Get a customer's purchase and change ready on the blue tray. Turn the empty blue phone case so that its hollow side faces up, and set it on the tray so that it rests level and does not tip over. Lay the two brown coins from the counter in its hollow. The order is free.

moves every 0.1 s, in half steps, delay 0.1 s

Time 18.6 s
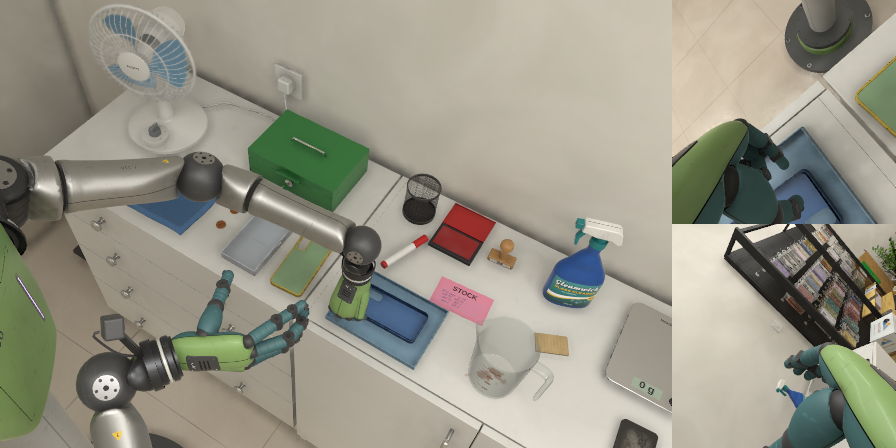C553 R485693365547506588588491453096t515488623i521606624m504606625r487607622l472604602e454747271 L523804429531587538548451572019t515477624i516429625m507455572r490460565l479461558e447738456

L500456500e503474509
L500474500m500501501
hold
L500500500
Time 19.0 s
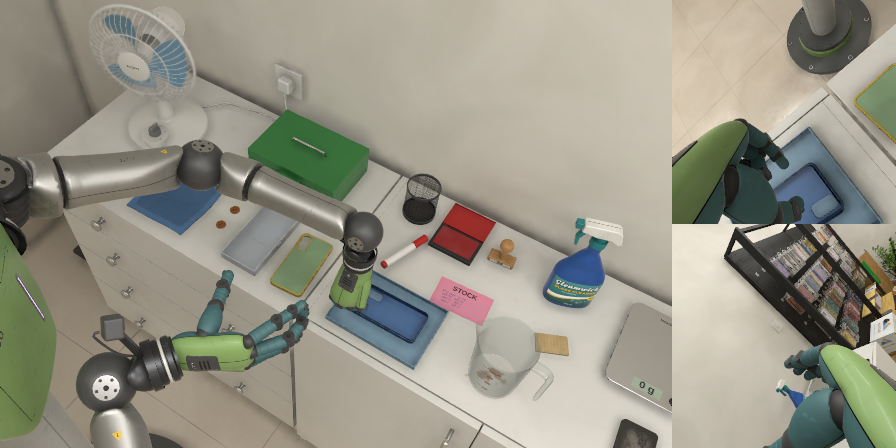C553 R485693365547506588588491453096t515488623i521606624m504606625r487607622l472604602e454747271 L523795429531587538548451572020t515477624i516429625m507456573r490460566l479461559e447733459

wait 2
Lt500504501i499495501
Lt500514502i499484502
Lt500523501i499473500
Lt500526499i500473498
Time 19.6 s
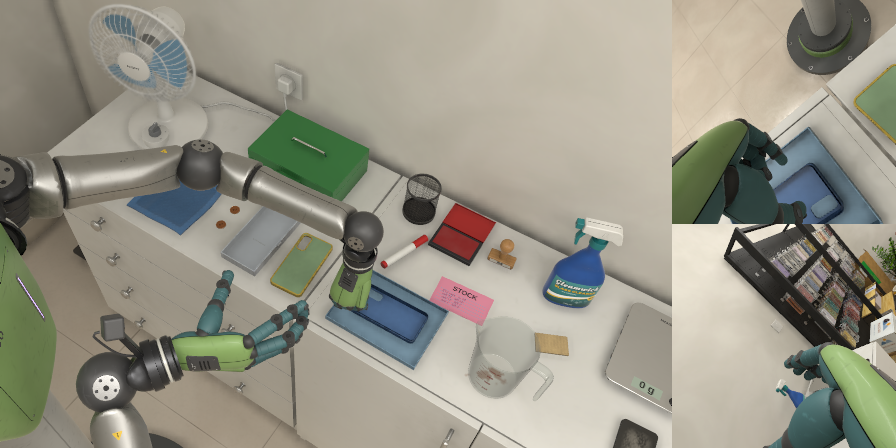C553 R485693365547506588588492453096t515488623i521606624m504606625r487607622l472604602e454747271 L523795429531587538549451572034t515486626i514418627m507456574r490460566l479461559e447733458

Lt500522497i501482496
hold
hold
hold
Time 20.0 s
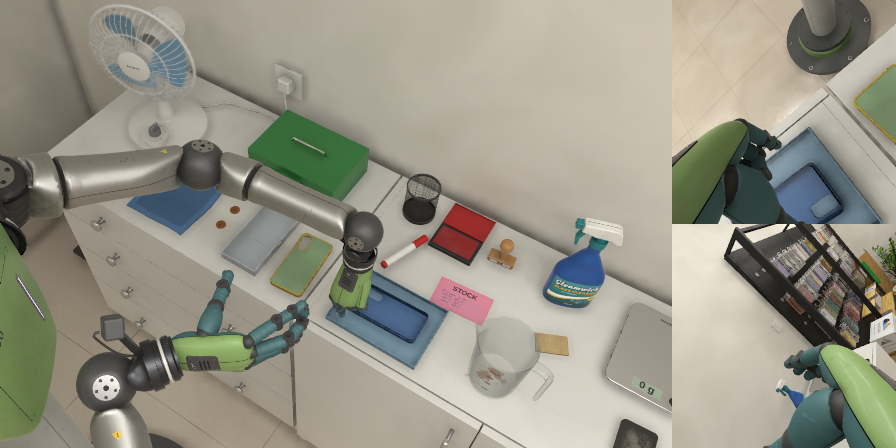C553 R485693365547506588588492453096t515488623i521606624m504606625r487607622l472604602e454747271 L523795429531587538549451572069t515511623i515399625m507456574r490460566l479461559e447733458

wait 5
L490500508499496502500t500491501i500504500
L475502520496490502500t500485501i500510500
L452506538492482502500t500485499i500509500
L433508552487474501500t500489494i500506498
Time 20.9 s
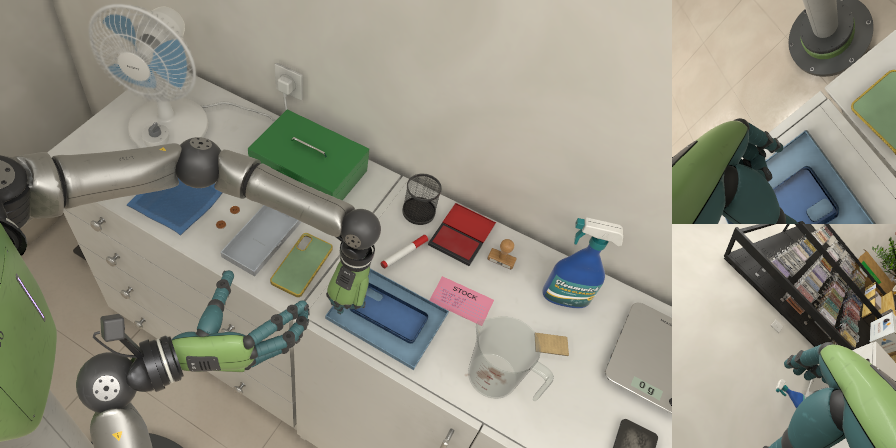C553 R485693365547506588588492453096t515488623i521606624m504606625r487607622l472604602e454747271 L521795431529588538546452574058t515504624i515405627m507456574r490460566l479461559e445734462

L422510561484470502500t500489487i500507490
L418512564482470502500t500489485i500511483
L417512565482468502500t501490488i501510484
L415512569483468504500t501495494i501509491
